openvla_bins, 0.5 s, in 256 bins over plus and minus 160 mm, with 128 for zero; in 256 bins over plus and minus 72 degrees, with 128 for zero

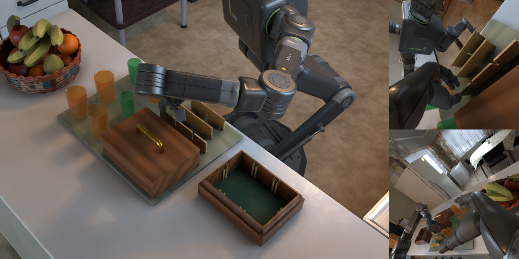R -217 -490 1454, 55 73 -40, -83 42 -38, 96, tips 15 -12 123, 21 106 124, 4 106 125, -13 107 122, -28 104 102. L -73 -62 1358, -30 45 84, -72 47 -50, 14, tips 15 -32 124, 24 -61 126, 6 -61 125, -10 -40 66, -22 -39 60. Base. Camera 1039, 2 -68 -73

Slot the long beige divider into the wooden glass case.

128 128 128 128 128 128 255 128 128 128 128 128 128 128 128 128 128 128 128 128 128 128 129 143 144 127 127 129 36 128 128 128 128 128 128 128 128 128 128 128 128 128 128 128 128 128 128
